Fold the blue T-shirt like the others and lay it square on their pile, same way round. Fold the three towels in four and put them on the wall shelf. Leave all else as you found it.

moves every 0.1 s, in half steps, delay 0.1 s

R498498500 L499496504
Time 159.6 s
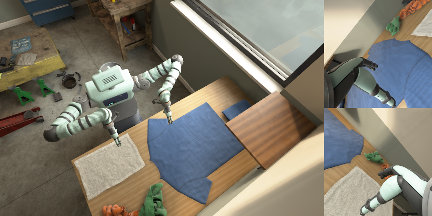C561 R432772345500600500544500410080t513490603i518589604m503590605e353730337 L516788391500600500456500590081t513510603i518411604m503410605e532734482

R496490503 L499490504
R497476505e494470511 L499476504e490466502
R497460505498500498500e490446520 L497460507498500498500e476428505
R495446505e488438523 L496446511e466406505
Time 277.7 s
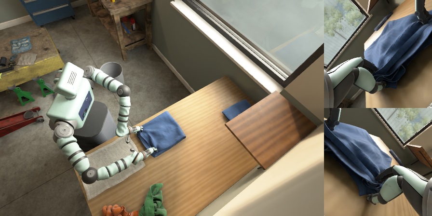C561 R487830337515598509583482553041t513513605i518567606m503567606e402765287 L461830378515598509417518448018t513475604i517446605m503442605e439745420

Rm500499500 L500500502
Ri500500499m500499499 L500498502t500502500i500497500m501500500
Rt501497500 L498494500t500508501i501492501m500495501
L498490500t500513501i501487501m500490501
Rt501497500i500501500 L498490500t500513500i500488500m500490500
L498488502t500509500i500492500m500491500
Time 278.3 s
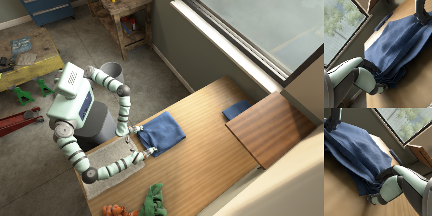C561 R487830337515598509583482553041t513513604i518566605m503566605e402765287 L461829378515598509417517448034t513484605i518437606m504436606e439745420

Rt501497500 L498488502m500496500
Rt501496500 L498492500m500499500
Rm500501500
hold
L498496502
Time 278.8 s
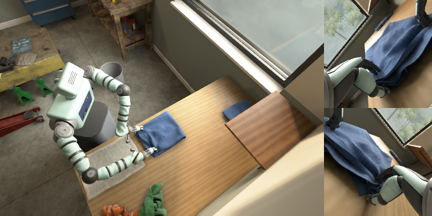C561 R487830337515598509583482553042t513512604i518567605m503567605e402765287 L461828378515598509417517448046t513490605i518432606m504431605e439743420

Ri500501501
hold
Rt501496501
hold
Rm500499500
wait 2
L498502502
L498506502
Rt501496500 L500506502502500498500
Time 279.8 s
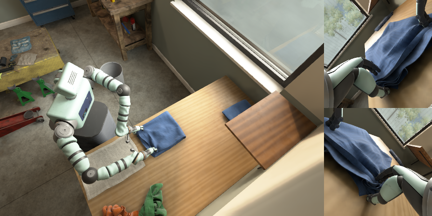C561 R487830337515598509583482553042t513512605i518567606m503567605e402765287 L461828378515598509417517448046t513490605i518432606m504431605e439744420

L500506502
L500506502
Ri501501499 L498506502
hold
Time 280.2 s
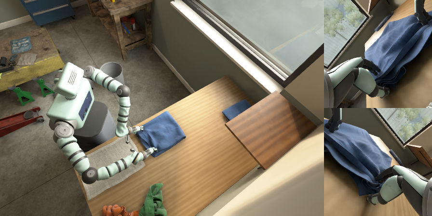C561 R487830337515598509583482553042t513512605i518567606m503567605e402765287 L461830378516598510417519448046t512490605i518431606m504431605e438745419

hold
L500504502502500498500
Rm500500501
hold
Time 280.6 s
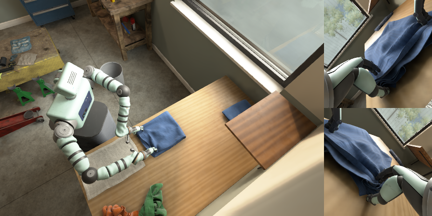C561 R487830337515598509583482553042t513512605i518567605m503567605e402765287 L461830378516598510417519448046t512490604i518431606m504431605e438745419

Rt500501500i499498501m500498501 Lt500497500i500503500m500503500
Rt500504500i499495501m500494500 Lt500495500i500505500m500505500
Rt500505500 Lm500505500
Ri500495500m500494499 Li500505500m500505500
Rt500505500i500494500m500494500 Lt501495500i500506500m500505500
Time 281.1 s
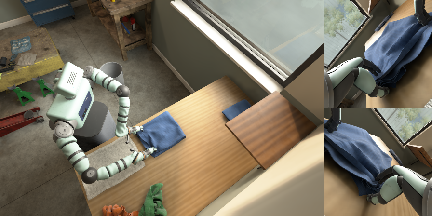C561 R487830337515598509583482553038t513513605i518565606m503563606e402765287 L461830378516598510417519448041t512489604i518435606m504435605e438745419

Rt500504500i500494500m500494500 Li500506500m500505500
Rt500505500i500493500m500494500 L501504504t501495500i500506500m500506500
Rt500505499i500493499m500493499 Li500506500m500506500
Rt500505500i500492499m500493499 Lt500495500i500507500m500506500
